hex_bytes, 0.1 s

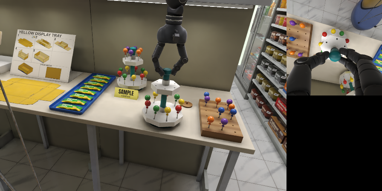R 112 257 724, -1 100 0, -100 -1 1, 26, tips 0 -25 176, 15 23 178, -15 23 178. Base. Camera 464, 2 46 89, 100 -5 0

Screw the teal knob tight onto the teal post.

80C8078008187F4A3FEDE800800800800800800800800800800800800
